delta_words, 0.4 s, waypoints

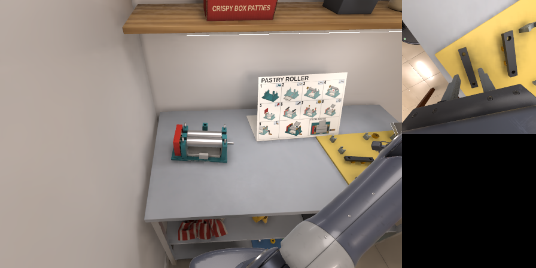R 676 646 403, 1 100 1, 12 -1 99, 43. Base. Head -3 46. Camera 718, 0 72 69, 100 0 0

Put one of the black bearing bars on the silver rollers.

R right 1 down 29 away 1 tipnear 1 tipleft 1 B500500500
